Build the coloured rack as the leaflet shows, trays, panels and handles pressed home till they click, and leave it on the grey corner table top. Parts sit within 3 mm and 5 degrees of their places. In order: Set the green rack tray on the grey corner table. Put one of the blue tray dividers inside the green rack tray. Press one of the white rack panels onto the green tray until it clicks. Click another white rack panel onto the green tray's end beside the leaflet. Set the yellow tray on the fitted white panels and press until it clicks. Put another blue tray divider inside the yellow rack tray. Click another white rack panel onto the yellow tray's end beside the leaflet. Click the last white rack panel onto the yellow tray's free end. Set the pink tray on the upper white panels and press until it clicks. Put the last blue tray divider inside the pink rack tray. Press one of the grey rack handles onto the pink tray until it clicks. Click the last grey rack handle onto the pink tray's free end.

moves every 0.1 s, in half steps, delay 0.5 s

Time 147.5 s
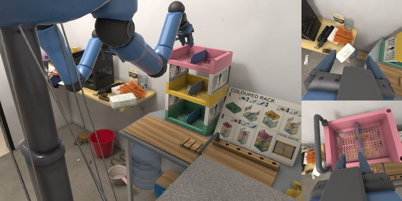C527 R550583581535583543577501437040e503587502 L446614631535576554584500446094e401616539

R513570420
R512570422498500501500
R514570423498500501500
R514570423498500501500
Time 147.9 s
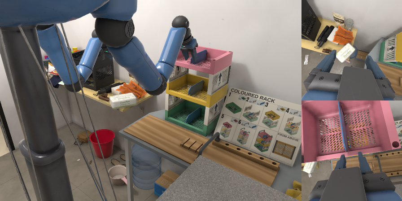C527 R553599563534584542578500437040e501602487 L446614631535577554584500446094e401616539

R512572424498502501500
R511574426498502501500
R511574426498500501500
R511574428498500501500
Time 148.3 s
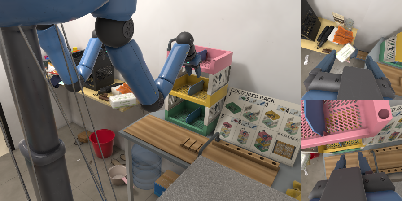C527 R556614546533585540578500437040e497612472 L446614631535576554584500446094e401616539

R512576429498500501500
R512578431
R511578432498500501500
R511580434
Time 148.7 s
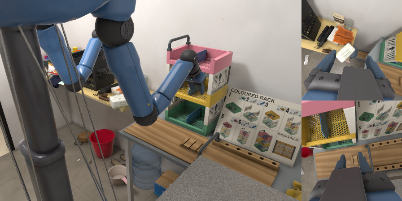C527 R558630529532586539577500437040e490618457 L446614631535576554584500446094e401616539

R510582436498500501500
R510584438
R509582442
R507568454
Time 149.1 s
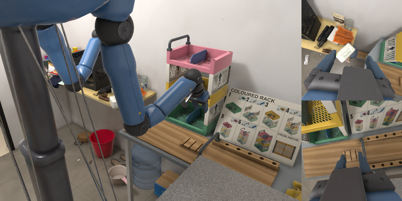C527 R561648514531587538577500437040e482621447 L446614631535576554584500446094e401616539

R503548468
R503524484498500501500
hold
hold
